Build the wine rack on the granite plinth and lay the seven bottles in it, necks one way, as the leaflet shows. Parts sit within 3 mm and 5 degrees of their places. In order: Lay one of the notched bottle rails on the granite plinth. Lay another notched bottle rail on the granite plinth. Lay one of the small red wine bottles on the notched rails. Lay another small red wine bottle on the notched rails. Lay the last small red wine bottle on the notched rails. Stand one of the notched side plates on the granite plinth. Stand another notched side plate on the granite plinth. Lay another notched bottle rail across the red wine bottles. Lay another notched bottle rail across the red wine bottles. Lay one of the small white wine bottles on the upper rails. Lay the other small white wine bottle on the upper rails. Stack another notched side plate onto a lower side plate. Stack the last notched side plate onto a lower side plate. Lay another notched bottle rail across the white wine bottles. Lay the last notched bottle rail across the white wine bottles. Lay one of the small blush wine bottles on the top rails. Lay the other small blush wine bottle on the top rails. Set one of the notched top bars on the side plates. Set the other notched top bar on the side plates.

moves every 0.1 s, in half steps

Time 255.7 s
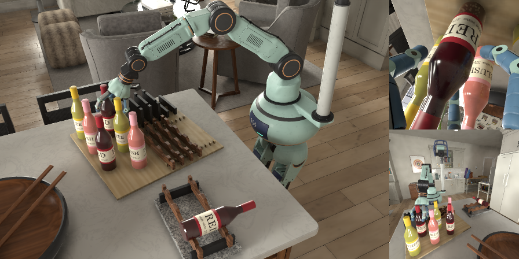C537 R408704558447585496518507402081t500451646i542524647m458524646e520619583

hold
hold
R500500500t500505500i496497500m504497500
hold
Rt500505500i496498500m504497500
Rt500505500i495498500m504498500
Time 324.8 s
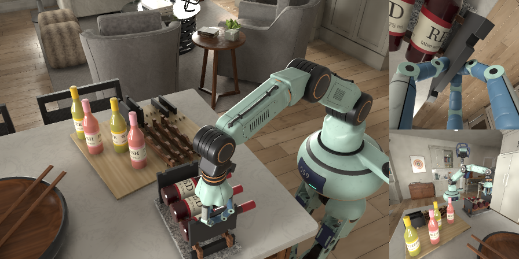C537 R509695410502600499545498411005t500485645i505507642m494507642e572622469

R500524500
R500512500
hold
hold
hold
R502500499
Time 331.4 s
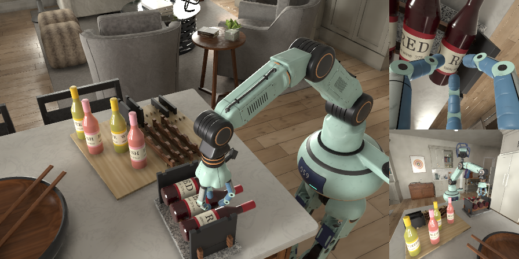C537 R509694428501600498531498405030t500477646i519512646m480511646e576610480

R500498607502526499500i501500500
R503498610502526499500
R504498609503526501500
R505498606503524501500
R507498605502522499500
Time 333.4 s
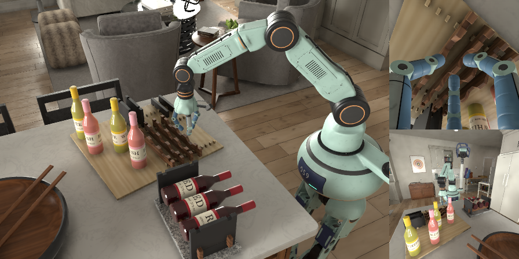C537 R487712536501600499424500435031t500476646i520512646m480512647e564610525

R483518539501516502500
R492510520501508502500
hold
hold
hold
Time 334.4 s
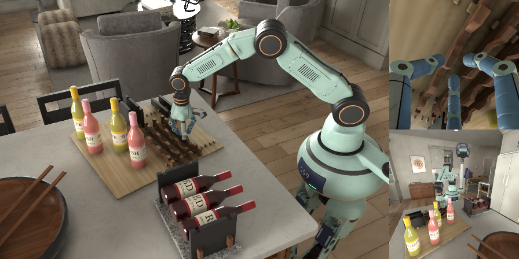C537 R483725542500600501419501442031t500476646i520512646m480512647e557618529

R500534500
R500518500
hold
hold
R500500500
Rt500505500i495497500m505497500
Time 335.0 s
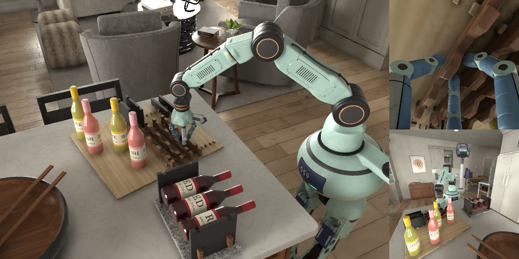C537 R483730542500600501419501442031t500476646i520512646m480512647e556620529

Ri496498499m504498499
Rt500512495i484491492m516490492
Rt500505500i496498500m504497500
Rt500498501i502501502
Ri507503503m499500503
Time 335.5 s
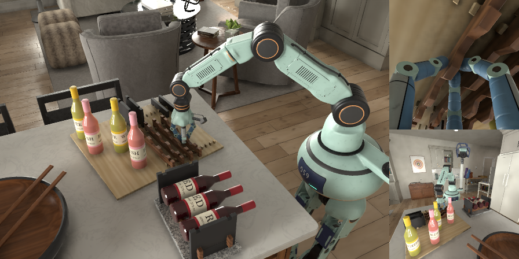C537 R483730542500600501419501442014t500482646i511508644m489508645e556620529

Rm502498501
Rt500514494i485491492m514491491
Rt500525487i470483480m527484479
Rt500531480i465479470m532480469
R500496500t500531479i475482477m525481474
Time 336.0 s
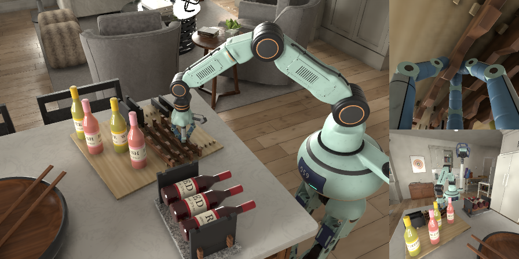C537 R483730542500600501419501442006t500484646i506506642m495506643e556620529

R500476500t500530481i474482476m527481474
R502454496
R513444477500502500500
R526442453500504500500m526481474
R536444432499506498500
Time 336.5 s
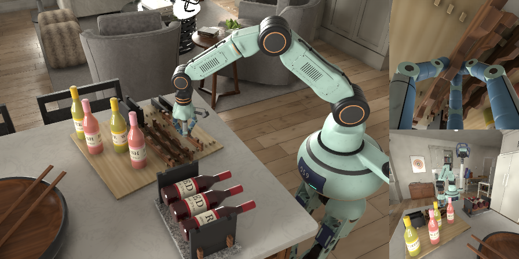C537 R486719537500600501418500443005t500485645i505507642m495507643e561613526

R541446418501508497500t500528482m526481475
R538448411501508497500i475482477
R534448404501508497500
R529450405501508497500m525482475
R525450405499506498500
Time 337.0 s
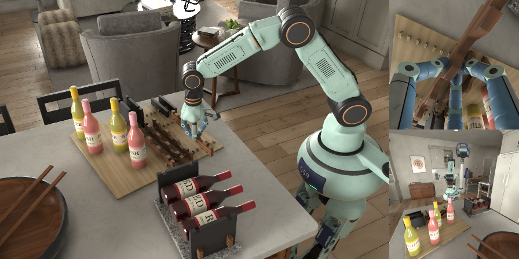C537 R496704513501600502414502449005t500485645i505507642m495507643e573602515

R522450405499504498500
R520448402499506498500
R520450402499506498500
R520454402499504498500
R517458398499504498500
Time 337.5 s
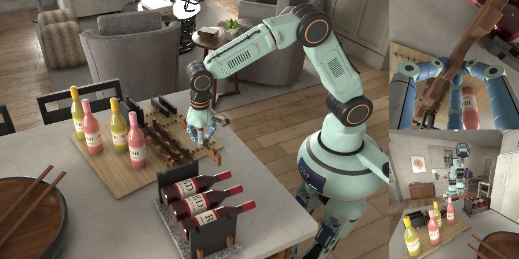C537 R502691486502600501412502453005t500485645i505507642m495507643e580598505

R517462398501504497500
R516468397500504500500
R514474393500504500500
R513480392
R511486393
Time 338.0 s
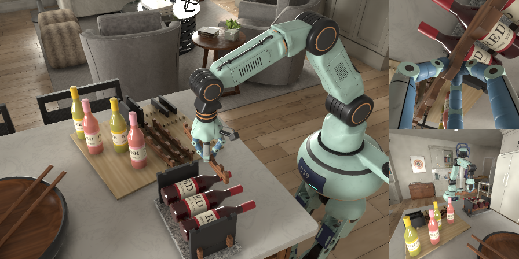C537 R506683458503600502410504456005t500485645i505507642m495507643e580600494

R511492396
R510496406
R509504428497502499500
R504508453
R501506477
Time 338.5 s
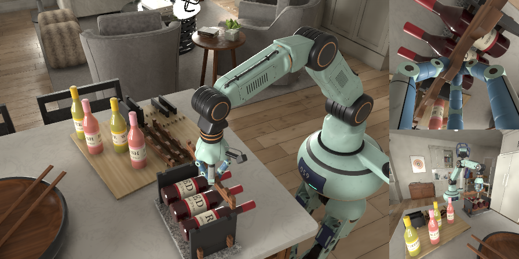C537 R509682435503600501410504457005t500485645i505507642m495507643e578607484

R501502494500500500500
hold
hold
R499522503502500503500
R501542504503500508500
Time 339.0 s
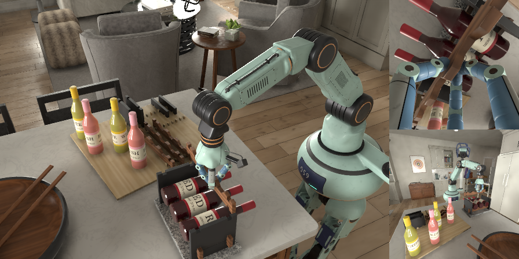C537 R509686435502600502410503457005t500485645i505507642m495507643e578607483

R499548503
R501538502502500503500
R501522502
R500506500
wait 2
R498500501
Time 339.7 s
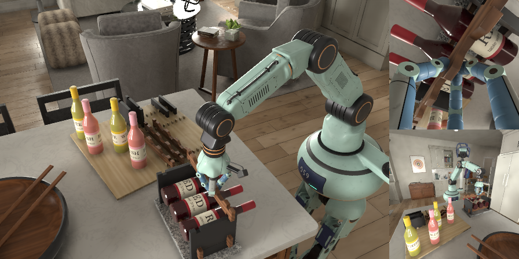C537 R509693435499600503410501457005t500485645i505507642m495507643e578607483

R497500499501500497500
R497502499
hold
R500502500
R500504500
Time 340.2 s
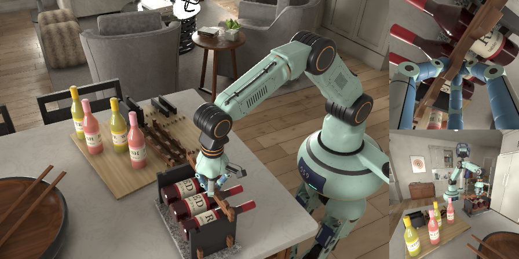C537 R509693435501600504410502457005t500485645i505507642m495507643e577608482

R500508500
R500510500
R500510500
R500510500
R500510500
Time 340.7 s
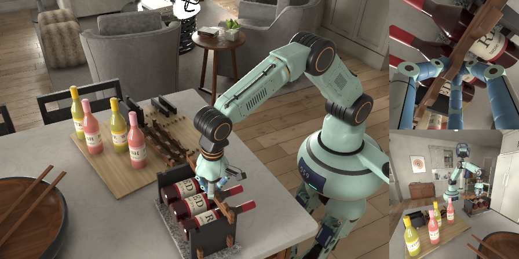C537 R509695435501600504410502457005t500485645i505507642m495507643e576609482

R500510500
R500500500
hold
hold
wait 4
R503500501
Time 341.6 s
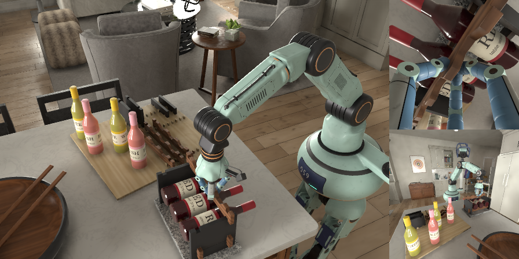C537 R509696435501600504410502457005t500485645i505507642m495507643e576609482

R504500499498502501500
R503500501
hold
hold
R497500499
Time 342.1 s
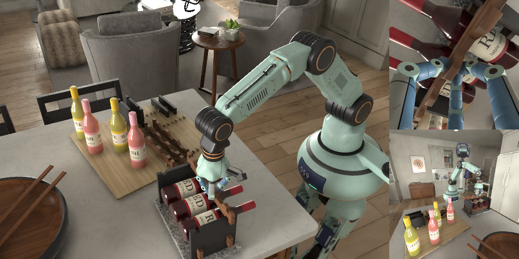C537 R509696435500600503409501458005t500485645i505507642m495507643e577608482

hold
R497500499
R498500497
hold
R502502499
R503502501
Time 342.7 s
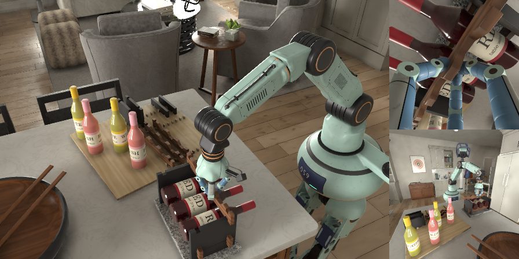C537 R509696435500600503409501458005t500485645i505507642m495507643e576609482

hold
R498500501
R498502501
R500508500
R500510500
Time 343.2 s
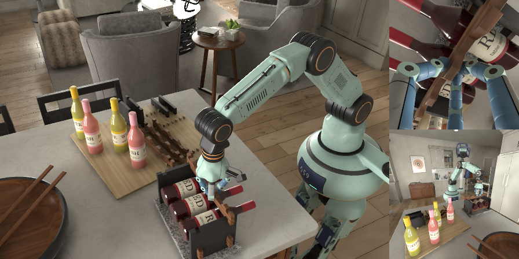C537 R509697435500600503409501458005t500485645i505507642m495507643e576609482

R500510500
R500512500
R500512500
R500500500
hold
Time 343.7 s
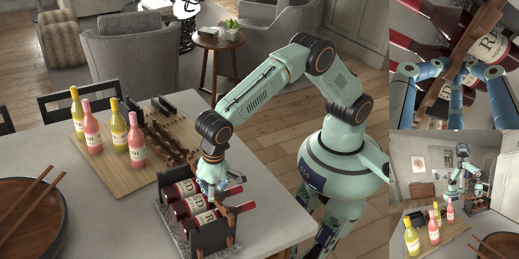C537 R509699435500600503409501458005t500485645i505507642m495507643e576609482

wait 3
Rt500519489i483487486m518487485
Rt500505498i495497497m505497497
Rt500499500i501501500m499501500
Rt500497500i503502500m497502500
Rt500496500i503502500m497501500
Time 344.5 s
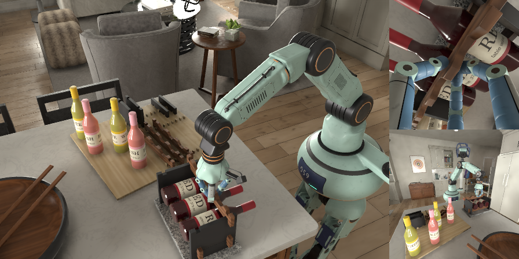C537 R509698435500600503409501458010t500482646i507508643m493508643e576609482

Ri502501500m498501500
hold
Rt500501500
Ri502500501m497501501
Rt500499500i506501502m493501502
Ri507501503m492501502
Rt500498501i507501503m493501502
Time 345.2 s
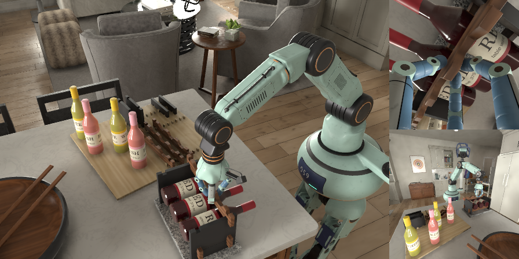C537 R509699435500600503409501458018t500480646i512510644m488510645e576609482

Ri505501502
R500494500t500497500i505502501m495502501
R500472500
R498452508t500498500
R492444535
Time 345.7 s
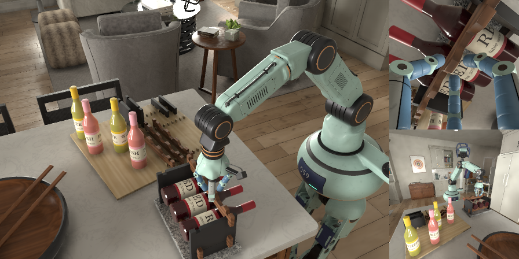C537 R509693436500600503409501458031t500476646i520512646m480512646e577607483

R486446561499498498500
R481452581499496498500
R479460592500496500500
R475468597500496500500
R472478600500494500500
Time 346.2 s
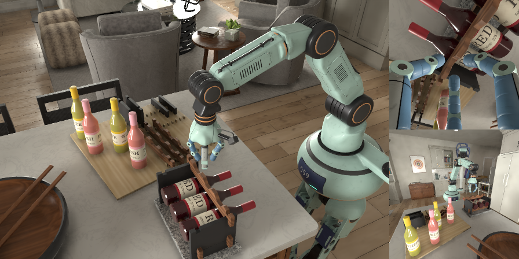C537 R504681455500600502411501455032t500476646i520512646m479512646e580601494

R467494600500494500500
R467508600500494500500
R466522596502494499500
R465534594500494500500
R464542593500492500500
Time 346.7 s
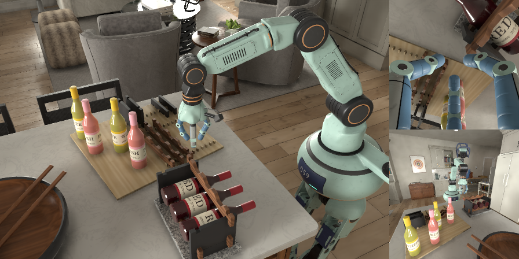C537 R494684484501600501414501450032t500476646i520512646m479512646e576601505

R465548590500492500500
R465552587500494500500
R465550587501494502500
R466550589501494502500
R470550586500494500500
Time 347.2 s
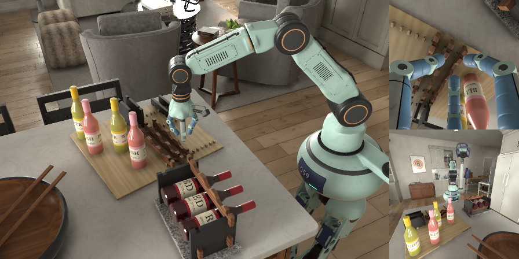C537 R484697508501600500417501444032t500476646i520512646m479512646e567607513

R471552588
R472552587499498503500
R475548580499498503500
R481542571501498502500
R485534552
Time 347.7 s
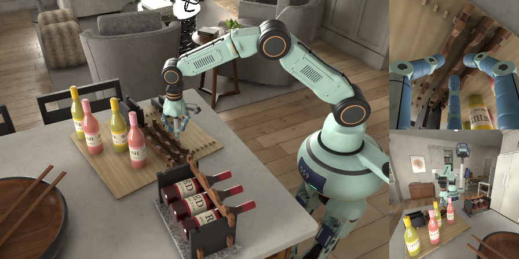C537 R477711531500600499419500442032t500476646i520512646m479512646e558617524

R491526533
R496514515
hold
hold
R497520499500498500500
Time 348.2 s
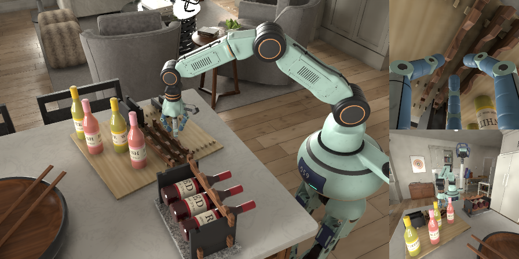C537 R476714535500600500419500442032t500476646i520512646m479512646e556619526

R492542503
R492556503
R497556499
R502548499
R500534500
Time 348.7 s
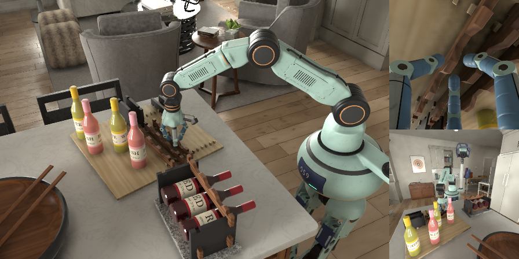C537 R475726535500600500419500441032t500476646i520512646m479512646e552625526

R500518500
R500506500
hold
hold
Rt500512500i490494500m510494500
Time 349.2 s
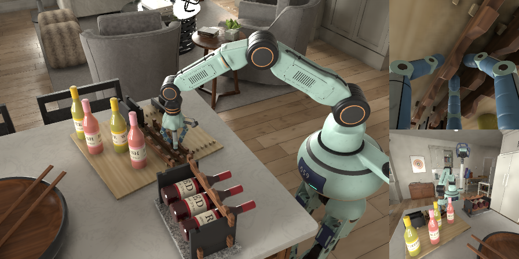C537 R475730536500600500419500441031t500476647i520512646m480512646e551626526

hold
Rt500504500i497498500m503498500
Rt500508495i490494494m510494494
Rt500515490i482489487m518489487
Rt500522486i475485481m525485481
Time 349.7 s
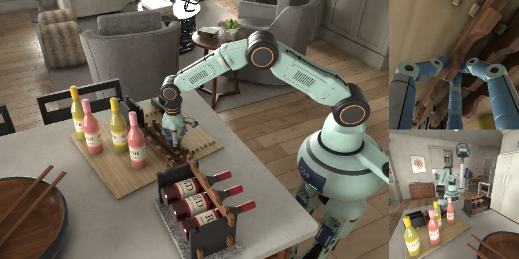C537 R475730536500600500419500441007t500484646i506507642m494507642e551626526

R500488500t500528482i475482478m525483478
R500468500t500530481i477482479m523482479
R500446500t500530481i475482476m525482476
R503430505t500529481
R511420512502502499500
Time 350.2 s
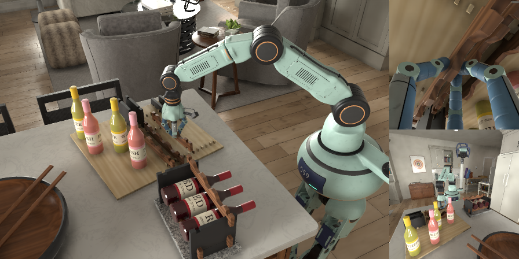C537 R475719536500600500419500441005t500485645i505507642m495507642e554621526

R520410518501504497500
R529406524501506497500
R535408529502506499500
R537410533502508499500
R540410533501508497500
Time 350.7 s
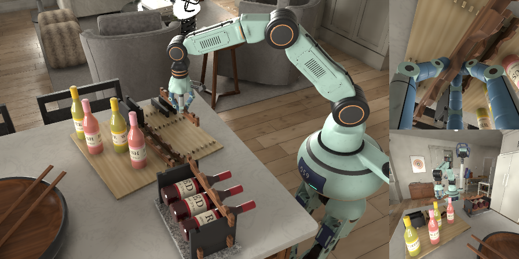C537 R483694543501600501416501446005t500485645i505507642m495507642e565609528

R539416536501508497500
R537424533501506497500
R531438527501506497500
R524454520
R515472514500504500500
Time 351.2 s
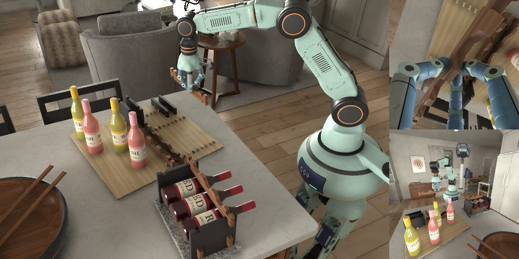C537 R492676551502600501413502450005t500485645i505507642m495507642e574601530

R506488505500502500500
hold
hold
hold
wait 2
B500502500
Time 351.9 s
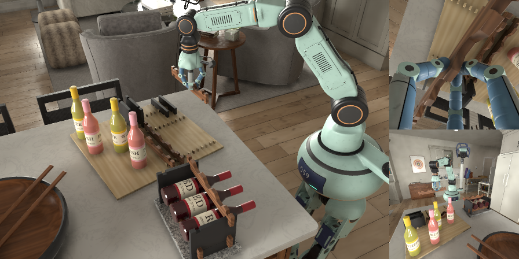C537 R493674552502600501413502451005t500485645i505507642m495507642e575601530

B500506500
B500509500
B500511500
B500513500
B500516500
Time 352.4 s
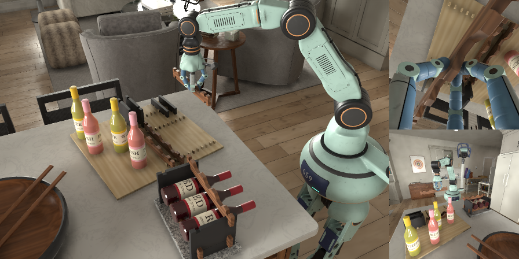C537 R494674548502600501413502451005t500485645i505507642m495507642e577601525

B500519500
B499521500
B499523500
B500525500
B500528500
